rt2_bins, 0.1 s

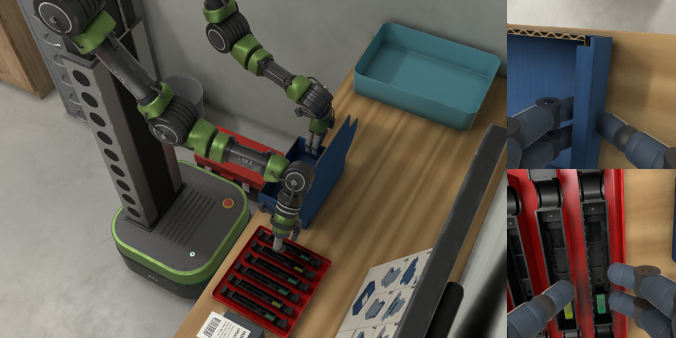R 616 -216 75, 1 4 -100, 3 100 4, 25, tips 0 -22 146, 12 21 147, -12 20 147. L 534 129 51, -1 -24 -97, 3 97 -24, 5, tips 0 11 144, 12 -12 145, -12 -11 145. Base. Camera 1010 -932 1522, -33 49 -80, 86 50 -5

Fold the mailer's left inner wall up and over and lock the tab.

0 128 128 128 128 128 128 204 128 128 128 128 128 128 128 128 128 128 130 128 128 128 128 255 128 128 128 128 128 128 128 128 128 128 128 128
